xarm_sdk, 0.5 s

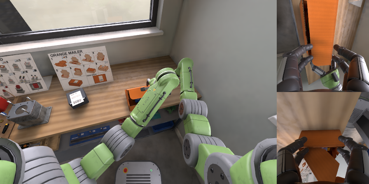R 607 -165 931, -12 50 -86, -97 -24 0, 84, tips 18 -50 147, 18 50 147, -18 50 146, -18 -51 147. L 530 -85 1042, 50 12 -86, 83 21 51, 55, tips 18 36 146, 18 -35 146, -18 -36 146, -18 36 146. Base. Head 0 52. Camera 105 -1 1561, 62 0 -79, 0 -100 0
right.set_servo_cartesian([606.6, -165.2, 931.2, -179.8, 30.8, -75.8])
right.set_gripper_position(565)
right.move_thumb(18.0, -50.0, 146.7)
right.move_index(18.4, 49.9, 146.9)
right.move_middle(-18.4, 49.6, 146.5)
right.move_ring(-18.4, -50.5, 146.8)
left.set_servo_cartesian([529.6, -84.8, 1042.0, 149.0, 0.3, 104.1])
left.set_gripper_position(371)
left.move_thumb(18.5, 36.1, 146.4)
left.move_index(18.4, -35.0, 146.1)
left.move_middle(-18.4, -35.8, 146.3)
left.move_ring(-18.4, 35.6, 146.5)
base.move(0.0, 0.0, 0.0)
head.move(-0.1, 51.9)

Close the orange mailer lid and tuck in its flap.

right.set_servo_cartesian([604.6, -165.1, 919.4, -179.5, 30.0, -75.6])
right.set_gripper_position(567)
right.move_thumb(18.0, -50.1, 146.6)
right.move_index(18.4, 50.3, 146.9)
right.move_middle(-18.4, 48.9, 147.8)
right.move_ring(-18.4, -49.6, 147.1)
left.set_servo_cartesian([541.0, -82.2, 986.9, 148.1, -0.1, 104.2])
left.set_gripper_position(307)
left.move_thumb(18.5, 30.7, 145.4)
left.move_index(18.4, -29.6, 145.5)
left.move_middle(-18.4, -29.5, 145.5)
left.move_ring(-18.4, 27.8, 145.3)
base.move(0.0, -0.1, 0.0)
